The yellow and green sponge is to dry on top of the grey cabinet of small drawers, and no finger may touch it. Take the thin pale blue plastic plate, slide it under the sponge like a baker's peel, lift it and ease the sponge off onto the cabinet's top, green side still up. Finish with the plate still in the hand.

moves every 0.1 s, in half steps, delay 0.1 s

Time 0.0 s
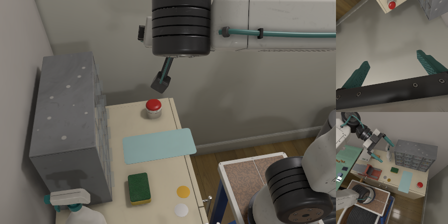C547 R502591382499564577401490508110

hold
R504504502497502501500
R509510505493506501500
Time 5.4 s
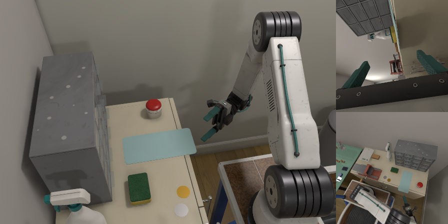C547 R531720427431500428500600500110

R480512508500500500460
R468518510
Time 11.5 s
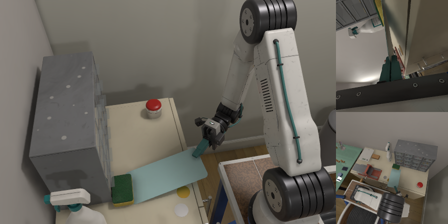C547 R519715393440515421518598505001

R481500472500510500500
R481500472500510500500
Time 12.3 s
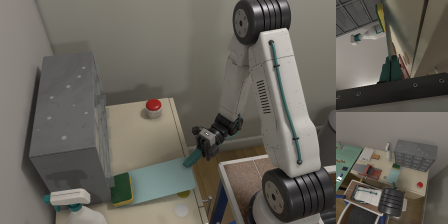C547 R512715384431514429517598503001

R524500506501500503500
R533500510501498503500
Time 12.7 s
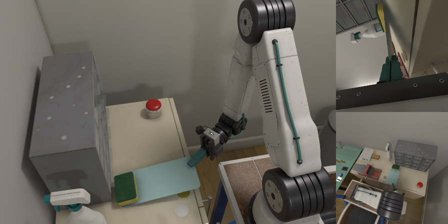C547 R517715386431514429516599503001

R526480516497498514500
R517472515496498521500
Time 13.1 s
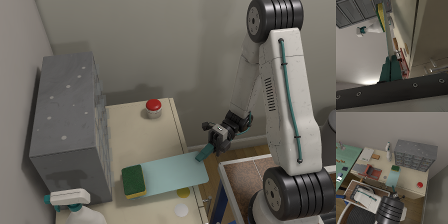C547 R522711389431505428506600502001

hold
R500496500
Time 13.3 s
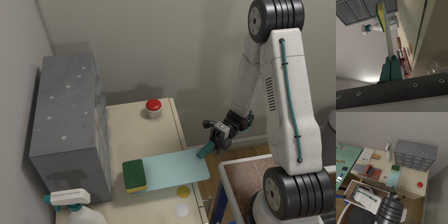C547 R523709390431501428501600501001

hold
hold
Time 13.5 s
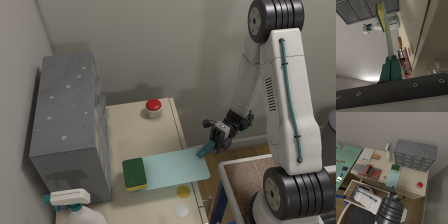C547 R523709390431500428500600500001

R498490504
R498476508
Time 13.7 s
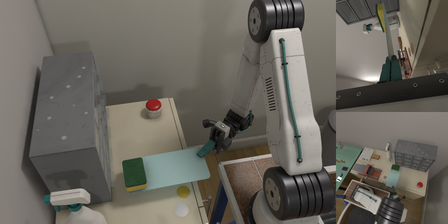C547 R523709390431500428500600500001

R497458514
R493440521
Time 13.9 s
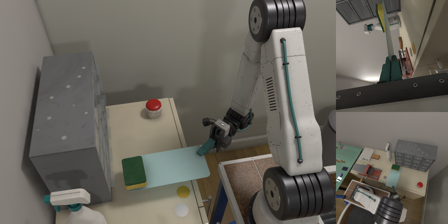C547 R523706391431500428500600500001

R492422528
R493412530
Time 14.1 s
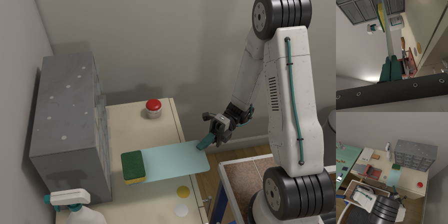C547 R522700393431501428500600501001

R493410530
R492410532
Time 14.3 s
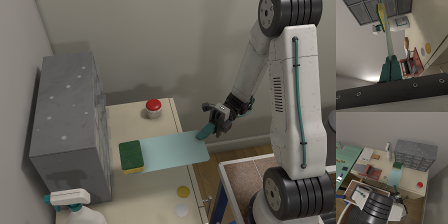C547 R521690397431501428500600501001

R492408532
R493408530
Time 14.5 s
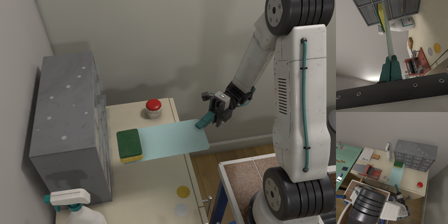C547 R521680400431501428501600501001

R494408529
R492410528497502501500
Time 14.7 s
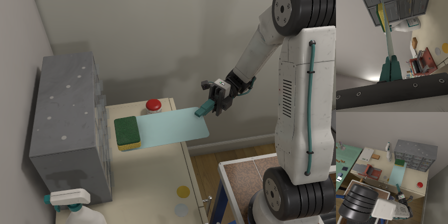C547 R520670404431501427501600501001

R485414524
R473420517500500500500
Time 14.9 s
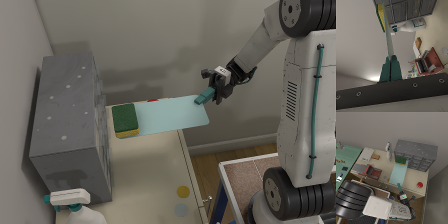C547 R519660407431501428501600500001

R456430507501500498500
R443440497500500496500
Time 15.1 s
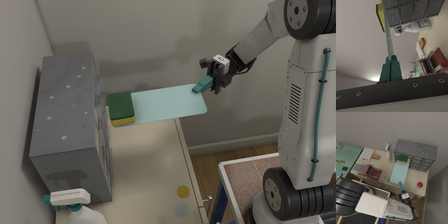C547 R516651409431501428501600501001

R431454489500502491500
R422464485501502489500
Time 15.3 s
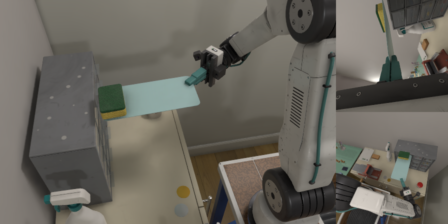C547 R510644408431503428503600501001

R419472483502502488500
R421478484503502486500
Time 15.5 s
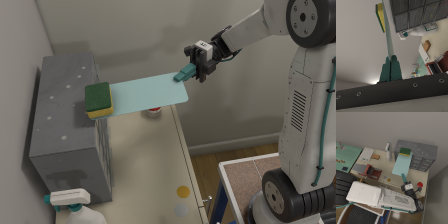C547 R501640407431507428508600502001

R430480484503502486500
R439482487504502484500
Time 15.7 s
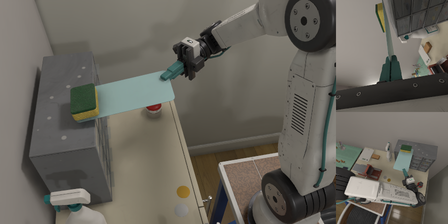C547 R492637405431511428514599503001

R453482491502502483500
R465478493502502483500
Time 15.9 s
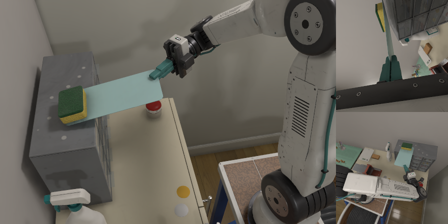C547 R485635403432517429520598504001

R473474495503502481500
R478470495505502482500
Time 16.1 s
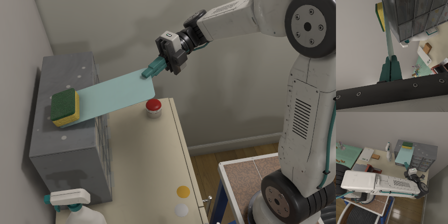C547 R481633402433522429527596505001

R477466497504502479500
R478460495505500478500
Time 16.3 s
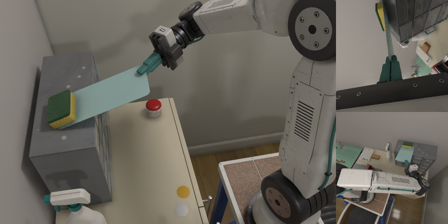C547 R479629402434528430534594506001

R479460496504500479500
R484466496502500483500
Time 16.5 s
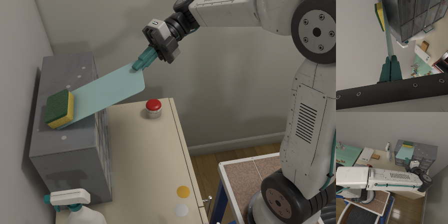C547 R476625401437535431542590508001

R497478501501500489500
R512490504501500494500
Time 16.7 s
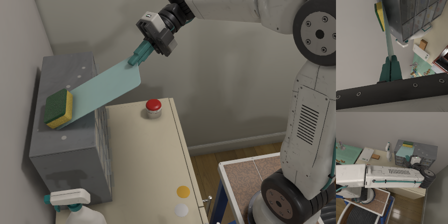C547 R474621401440540431548587509001

R527492505500500496500
R537492506500500496500
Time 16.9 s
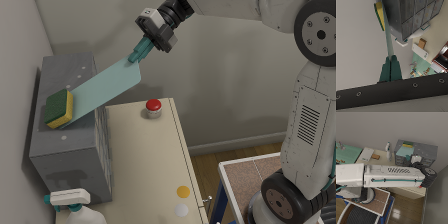C547 R475620401441542431551586509001

R544490507501500494500
R546488508501500494500
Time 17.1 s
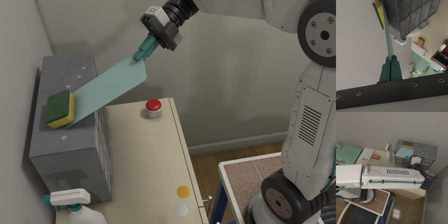C547 R479619402441543431552585509001

R547488509503500495500
R547488509
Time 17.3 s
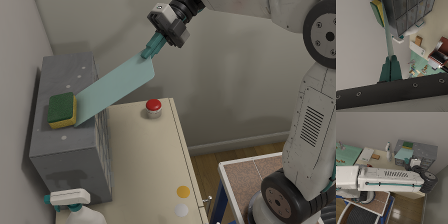C547 R485618403442545432554584509001

R550486508499500502500
R550486508498500504500
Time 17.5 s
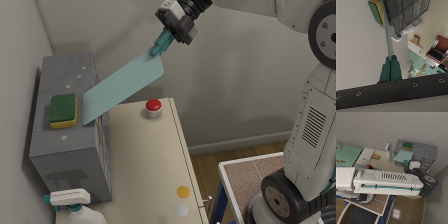C547 R490616404443546432555583510001

R539488507498498504500
R525492504500498504500
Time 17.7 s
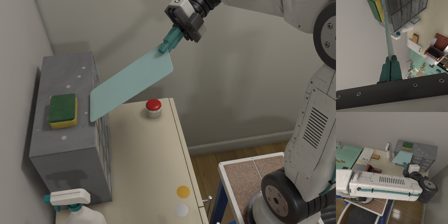C547 R495615405442545432554584509001

R512496504
hold
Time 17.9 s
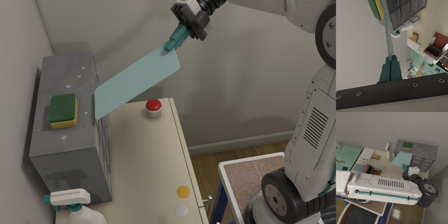C547 R498614406442544431552585510001

R500500500
hold
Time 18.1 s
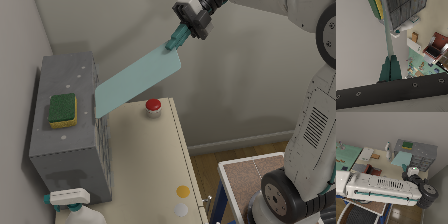C547 R499614406442544432552585510001

hold
hold
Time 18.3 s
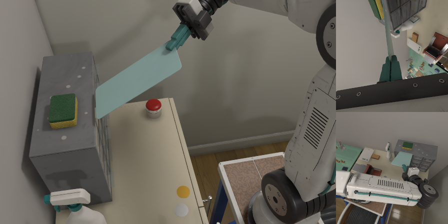C547 R499614406442544431552585510001

hold
hold
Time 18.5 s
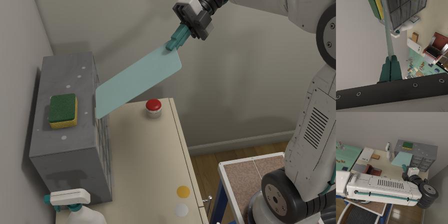C547 R499614406442544431552585510001

hold
hold
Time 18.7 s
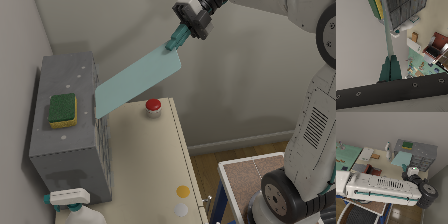C547 R499614406442544431552585510001

hold
hold
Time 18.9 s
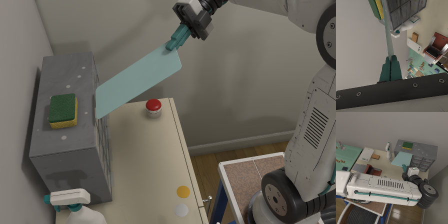C547 R499614406442544431552585510001

done
